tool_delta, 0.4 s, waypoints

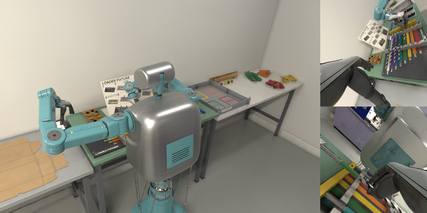R -99 862 1327, 6 100 -6, 57 -8 -82, 6, tips 14 36 124, 24 57 126, 6 58 125. L -505 743 1104, 0 100 0, -18 0 -98, 96, tips 15 12 123, 21 -106 124, 4 -106 125. Base. Camera 970, 3 50 86, 100 -5 0

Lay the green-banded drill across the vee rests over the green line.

R399479505501499500494t503520492i498490496m500492496 L500500500500500500500 B500500500
